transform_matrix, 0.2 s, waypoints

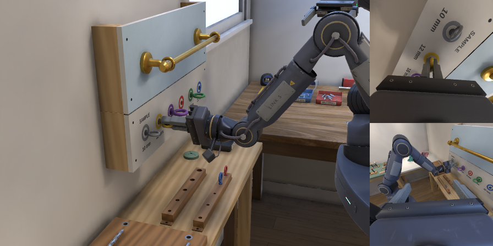R 223 -210 458, 53 77 -35, 82 -58 -2, 110. L 670 24 230, 96 -28 0, 13 47 88, 6. Camera 518 1079 638, 9 -93 -36, -100 -9 -3
right matrix: 0.216 0.817 0.535 0.223 0.272 -0.577 0.771 -0.210 0.938 -0.021 -0.347 0.458; gripper: 0.110
left matrix: 0.242 0.133 0.961 0.670 0.841 0.465 -0.276 0.024 -0.484 0.875 0.001 0.230; gripper: 0.006

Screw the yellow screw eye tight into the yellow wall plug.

right matrix: 0.215 0.817 0.535 0.223 0.272 -0.576 0.770 -0.210 0.938 -0.020 -0.347 0.458
left matrix: 0.276 0.005 0.961 0.669 0.961 0.009 -0.276 0.024 -0.011 1.000 -0.003 0.230; gripper: 0.000
